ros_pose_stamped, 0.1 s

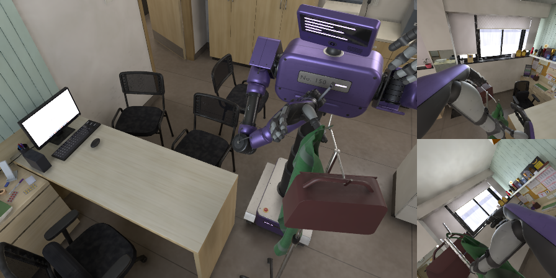R 617 -5 789, 90 44 0, 43 -87 25, 150, tips 26 -7 217, 37 169 220, 7 170 220, -22 171 213, -48 167 187. L 519 191 1134, 13 -59 -80, -99 0 -15, 168, tips 26 19 216, 37 -182 218, 7 -183 219, -22 -184 213, -49 -181 180. Camera 1472 24 1593, -60 -33 -72, -45 89 -3
right_pose: {position: {x: 0.6166, y: -0.0046, z: 0.7887}, orientation: {x: -0.664, y: -0.247, z: -0.703, w: 0.070}}
right_gripper: {position: 0.1502}
right_thumb: {thumb_x: 0.0263, thumb_y: -0.0069, thumb_z: 0.2174}
right_index: {index_x: 0.0370, index_y: 0.1695, index_z: 0.2196}
right_middle: {middle_x: 0.0069, middle_y: 0.1695, middle_z: 0.2197}
right_ring: {ring_x: -0.0219, ring_y: 0.1713, ring_z: 0.2129}
right_little: {little_x: -0.0481, little_y: 0.1674, little_z: 0.1867}
left_pose: {position: {x: 0.5189, y: 0.1913, z: 1.1343}, orientation: {x: 0.654, y: -0.687, z: 0.270, w: 0.166}}
left_gripper: {position: 0.1680}
left_thumb: {thumb_x: 0.0263, thumb_y: 0.0185, thumb_z: 0.2162}
left_index: {index_x: 0.0368, index_y: -0.1824, index_z: 0.2183}
left_middle: {middle_x: 0.0070, middle_y: -0.1830, middle_z: 0.2192}
left_ring: {ring_x: -0.0219, ring_y: -0.1840, ring_z: 0.2128}
left_little: {little_x: -0.0491, little_y: -0.1808, little_z: 0.1800}

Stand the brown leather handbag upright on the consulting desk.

right_pose: {position: {x: 0.5866, y: -0.0194, z: 0.8024}, orientation: {x: -0.664, y: -0.247, z: -0.702, w: 0.069}}
right_gripper: {position: 0.1503}
right_thumb: {thumb_x: 0.0264, thumb_y: -0.0068, thumb_z: 0.2174}
right_index: {index_x: 0.0369, index_y: 0.1698, index_z: 0.2195}
right_middle: {middle_x: 0.0070, middle_y: 0.1698, middle_z: 0.2197}
right_ring: {ring_x: -0.0218, ring_y: 0.1712, ring_z: 0.2124}
right_little: {little_x: -0.0490, little_y: 0.1711, little_z: 0.1850}
left_pose: {position: {x: 0.5185, y: 0.1913, z: 1.1344}, orientation: {x: 0.654, y: -0.687, z: 0.270, w: 0.166}}
left_index: {index_x: 0.0369, index_y: -0.1823, index_z: 0.2183}
